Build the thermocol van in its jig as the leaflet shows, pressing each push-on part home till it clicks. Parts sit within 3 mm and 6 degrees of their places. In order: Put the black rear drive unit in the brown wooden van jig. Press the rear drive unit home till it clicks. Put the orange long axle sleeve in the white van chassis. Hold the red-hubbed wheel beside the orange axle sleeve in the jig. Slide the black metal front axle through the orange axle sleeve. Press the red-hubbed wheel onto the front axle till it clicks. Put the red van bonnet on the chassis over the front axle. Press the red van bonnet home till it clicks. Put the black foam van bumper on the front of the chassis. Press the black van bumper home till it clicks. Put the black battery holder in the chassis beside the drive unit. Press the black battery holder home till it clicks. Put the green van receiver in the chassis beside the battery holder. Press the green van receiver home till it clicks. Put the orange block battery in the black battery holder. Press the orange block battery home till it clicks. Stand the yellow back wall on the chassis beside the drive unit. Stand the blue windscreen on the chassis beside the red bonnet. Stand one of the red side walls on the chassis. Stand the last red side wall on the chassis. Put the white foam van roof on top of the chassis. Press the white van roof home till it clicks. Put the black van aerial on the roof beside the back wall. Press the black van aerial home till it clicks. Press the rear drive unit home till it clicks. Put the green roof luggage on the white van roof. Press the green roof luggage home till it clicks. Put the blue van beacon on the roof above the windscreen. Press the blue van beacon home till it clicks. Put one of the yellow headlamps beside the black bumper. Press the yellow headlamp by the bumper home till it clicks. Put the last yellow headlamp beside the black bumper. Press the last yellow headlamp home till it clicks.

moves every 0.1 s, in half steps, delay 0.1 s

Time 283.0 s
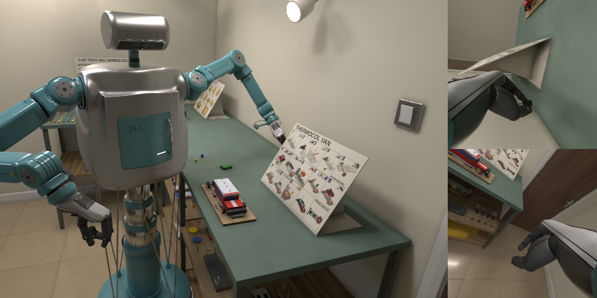C520 R426623404500600500599500488008t516530624i515563625m507544575e335579430 L581623592558582500493505600001t515465624i516442625m507455563e511527620

B503493512
B505488520
B508483528
B510479535
B512474542
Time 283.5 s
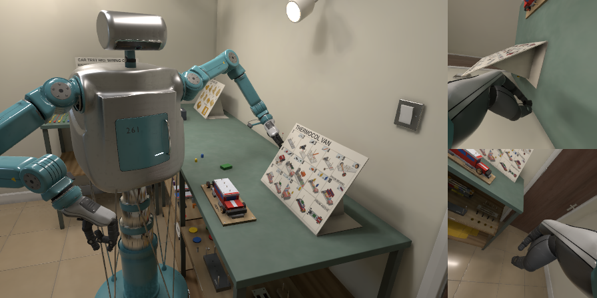C520 R435623397500600500600500498008t516530624i515563625m507544575e341579416 L569623600557582505483505598001t515465624i516442625m507455563e499527621

B514470549
B516467556
B518464562
B520461566
B522458570
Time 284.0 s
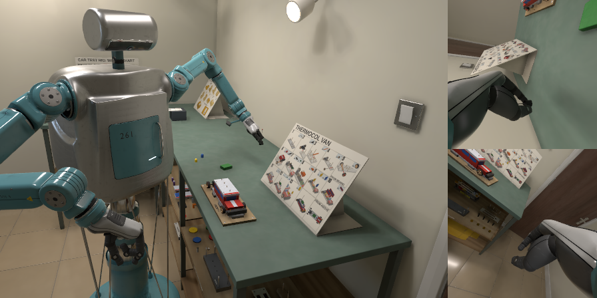C520 R455623387500600500598500519008t516530624i515563625m507544575e360579384 L545623613555582517463505593001t515465624i516442625m507455563e470527618

B523456574
B523455577
B524454579
B525453581
B525452581
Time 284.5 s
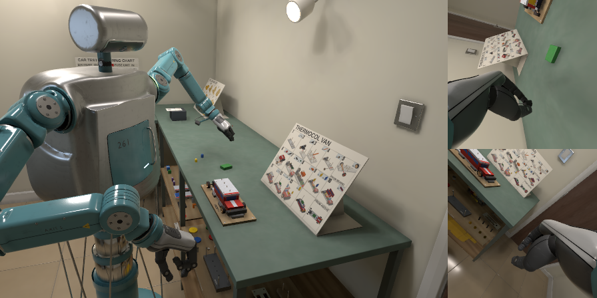C520 R487623379500600500588500547008t516530624i515563625m507544575e397579348 L505623622548582533437505578001t515465624i516442625m507455563e432527604

B524453580
B524454579
B524455577
B522456574
B521459570
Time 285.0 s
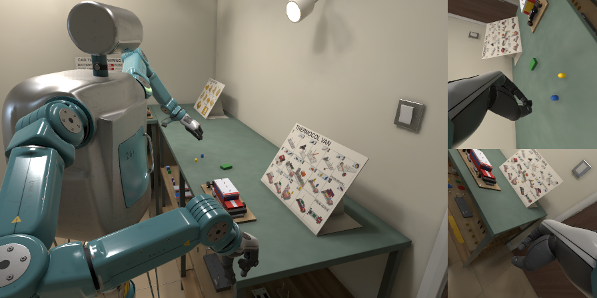C520 R520623381500600500570500571008t516530624i515563625m507544575e444579325 L464623618535582545417505556001t515465624i516442625m507455563e400527580

B520461566
B518464561
B516467555
B514471549
B512475542
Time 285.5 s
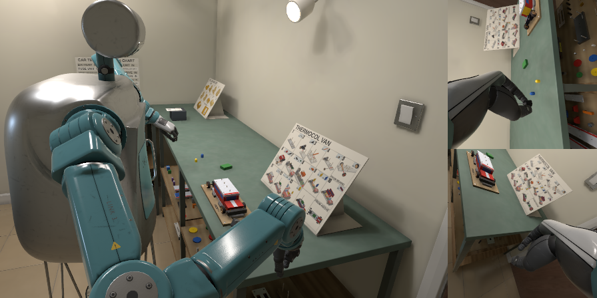C520 R543623389500600500552500585008t516530624i515563625m507544575e482579317 L436623607524582552407505535001t515465624i516442625m507455563e381527556

B510479535
B507484527
B505489519
B503493511
hold
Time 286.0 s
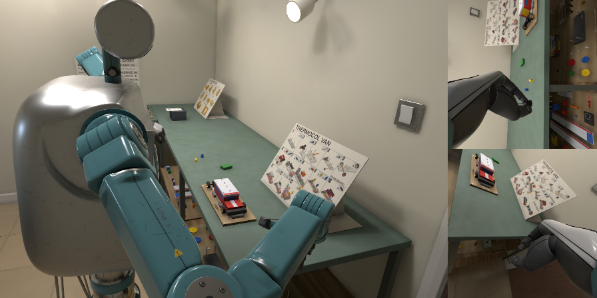C520 R552623394500600500544500590008t516530624i515563625m507544575e498579317 L425623601519582554404505526001t515465624i516442625m507455563e375527544

hold
hold
hold
hold
L522496486500504500500
